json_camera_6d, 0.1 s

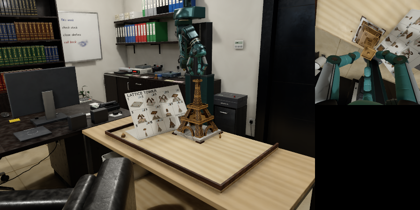R 237 -193 1410, 5 96 27, -65 -17 74, 46, tips 0 -30 152, 28 16 153, -27 16 153. Base. Camera 594, -4 -96 -26
{"arm": {"position": [0.237, -0.193, 1.410], "rotation": [-0.759, 0.211, -0.615, -0.649, -0.172, 0.741], "gripper": 0.046, "thumb": [0.000, -0.030, 0.152], "index": [0.028, 0.016, 0.153], "middle": [-0.027, 0.016, 0.153]}, "base": [0.000, 0.000, 0.000]}

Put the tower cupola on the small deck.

{"arm": {"position": [0.224, -0.216, 1.399], "rotation": [-0.785, 0.207, -0.584, -0.615, -0.149, 0.774], "gripper": 0.040, "thumb": [0.000, -0.027, 0.151], "index": [0.023, 0.013, 0.151], "middle": [-0.022, 0.013, 0.151]}, "base": [0.000, 0.000, -0.001]}
